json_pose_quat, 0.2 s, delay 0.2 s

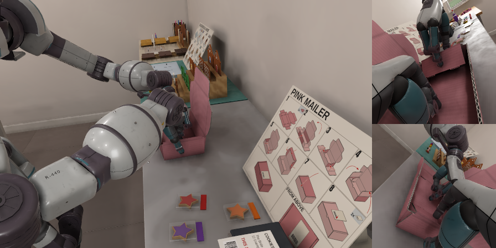R 586 -121 58, 22 12 -97, 11 98 15, 26, tips 21 26 153, 22 91 155, 9 54 93. L 605 7 19, 11 -30 -95, -41 85 -32, 0, tips 30 -54 100, 27 -51 150, 9 -54 93. Base. Camera 518 -1003 571, 10 89 -45, 99 -15 -9
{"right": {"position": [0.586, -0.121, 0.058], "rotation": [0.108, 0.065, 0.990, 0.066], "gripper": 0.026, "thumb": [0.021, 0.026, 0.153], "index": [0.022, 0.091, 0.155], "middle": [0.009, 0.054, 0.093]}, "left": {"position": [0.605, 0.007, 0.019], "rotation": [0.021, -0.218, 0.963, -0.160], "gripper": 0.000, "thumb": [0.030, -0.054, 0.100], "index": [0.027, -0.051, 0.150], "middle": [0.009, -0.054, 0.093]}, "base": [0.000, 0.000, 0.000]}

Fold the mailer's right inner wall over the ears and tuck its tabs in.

{"right": {"position": [0.577, -0.136, 0.048], "rotation": [0.104, 0.071, 0.990, 0.056], "gripper": 0.011, "index": [0.024, 0.079, 0.153]}, "left": {"position": [0.598, -0.005, 0.007], "rotation": [0.019, -0.207, 0.965, -0.161], "thumb": [0.030, -0.055, 0.100], "index": [0.026, -0.053, 0.150]}}
